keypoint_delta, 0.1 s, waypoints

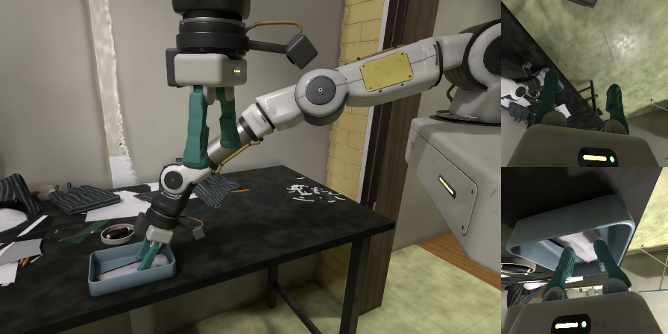R -217 378 531, -40 90 -15, 43 4 -90, 28. L -36 75 306, 0 100 0, -31 0 -95, 72. Camera 405, 1 30 95, 100 -2 0

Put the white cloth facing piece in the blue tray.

R500480499500500502500500502 L500500501499500499499500499
